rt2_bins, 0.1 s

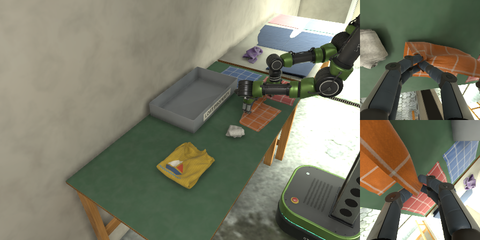R 492 16 94, 37 -38 -85, 74 -42 52, 0, tips 0 -4 146, 12 4 148, -12 4 147. L 507 222 87, 7 -21 -98, 1 -98 21, 0, tips 0 6 145, 12 -4 147, -12 -4 147. Base. Camera 50 1399 1004, 49 -61 -62, -80 -60 -4

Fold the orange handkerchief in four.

0 122 129 125 128 123 125 255 128 128 128 128 128 128 128 128 128 123 129 125 129 125 126 255 128 128 128 128 128 128 128 128 128 128 128 128
